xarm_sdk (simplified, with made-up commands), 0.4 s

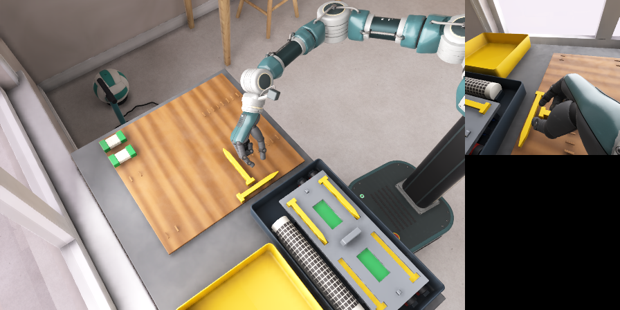R 646 -213 98, -10 65 -75, 99 14 -1, 12, tips 15 28 125, 15 66 126, 6 43 73, -10 41 66, -22 39 59. Base. Camera 919 213 1005, -21 -45 -87, -88 46 -3
arm.set_servo_cartesian([645.6, -213.1, 97.7, -179.5, -41.0, 97.8])
arm.set_gripper_position(106)
arm.move_thumb(15.0, 27.7, 124.6)
arm.move_index(15.0, 65.8, 125.5)
arm.move_middle(6.3, 43.4, 73.4)
arm.move_ring(-10.3, 40.7, 66.2)
arm.move_little(-21.9, 39.3, 59.3)
base.move(0.0, 0.0, 0.0)

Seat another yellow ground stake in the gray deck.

arm.set_servo_cartesian([684.6, -257.7, 56.1, -180.3, -42.1, 98.4])
arm.set_gripper_position(107)
arm.move_thumb(15.6, 27.4, 124.6)
arm.move_index(15.2, 64.9, 125.8)
arm.move_middle(6.1, 43.5, 74.2)
arm.move_ring(-10.4, 40.7, 65.7)
arm.move_little(-21.3, 39.3, 58.9)
base.move(0.1, 0.1, 0.0)
